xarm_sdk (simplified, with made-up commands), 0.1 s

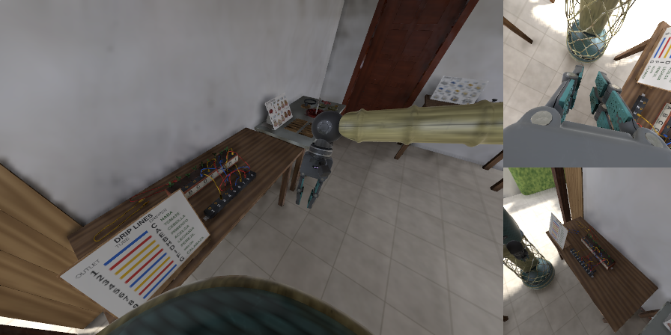R 510 4 420, -39 1 -92, 1 100 1, 24. Base. Head 23 42. Camera 127 31 858, 69 29 -66, 39 -92 0
arm.set_servo_cartesian([510.1, 3.7, 419.9, 179.4, -22.7, 179.5])
arm.set_gripper_position(182)
base.move(0.0, 0.0, 0.0)
head.move(22.9, 41.7)

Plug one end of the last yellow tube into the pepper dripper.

arm.set_servo_cartesian([510.2, 4.2, 419.7, 179.5, -22.8, 179.5])
base.move(-0.2, 0.0, 4.5)
